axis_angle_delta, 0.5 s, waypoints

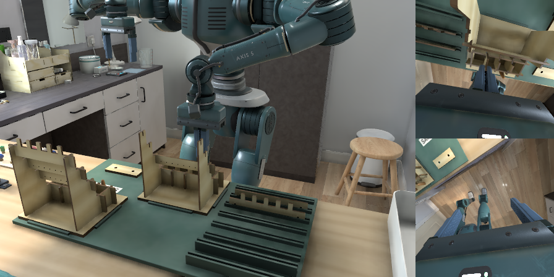R 298 -199 312, 1 0 -100, 0 -100 0, 110. L 404 217 122, 1 0 -100, 26 -96 0, 3. Base. Camera 1035 727 487, -73 -57 -38, -61 79 -1

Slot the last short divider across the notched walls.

right position: 0.0 0.0 0.0
left position: 0.0 0.0 -1.2; gripper: 0.0
base: 0.0 0.0 0.0
